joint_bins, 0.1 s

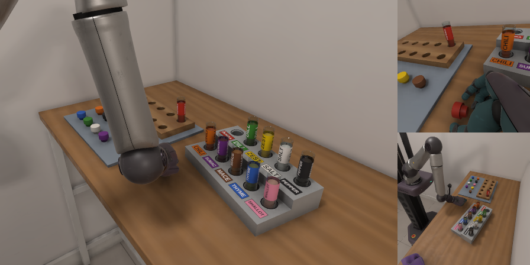R joints 1 51 -12 122 116 60 -106, 468 97 17, -8 71 -70, 100 9 -2, 28, tips 15 17 124, 15 76 125, 7 43 74, -10 40 66, -21 39 59. Torso joints 685. Base. Camera 184 -438 435, 57 67 -48, 77 -64 2

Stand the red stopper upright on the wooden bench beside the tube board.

120 120 126 127 120 111 141 74 128 128 128 128 128 128 128 128 128 128 128 128 128 128 128 128 128 128 128
